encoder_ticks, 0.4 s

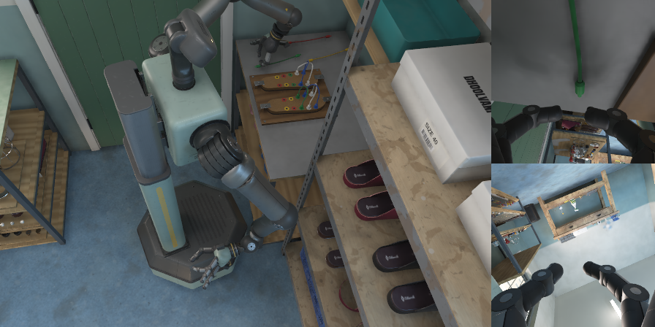R joints 37 29 -136 69 -69 41 -126, -78 -310 552, -99 9 -7, -11 -95 30, 22, tips 0 -21 145, 23 103 129, 0 19 147, -23 103 129. L joints 112 26 -146 73 -79 38 -162, 528 386 823, -37 17 -91, -25 -96 -8, 22, tips 0 21 129, 23 -103 129, 0 -19 130, -23 -96 135. Torso joints 621. Base. Camera -166 -825 2089, 26 47 -84, 91 -42 4
2464,2375,496,2828,1261,2514,615,22,0,-21,145,23,103,129,0,19,147,-23,103,129,3323,2347,387,2873,1153,2479,200,22,0,21,129,23,-103,129,0,-19,130,-23,-96,135,621,0,0,2048

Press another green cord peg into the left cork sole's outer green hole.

2464,2375,496,2828,1261,2514,615,22,0,-21,145,23,103,129,0,19,146,-23,103,129,3329,2353,395,2887,1150,2469,225,22,0,21,129,23,-103,129,0,-18,131,-23,-100,131,621,0,0,2048
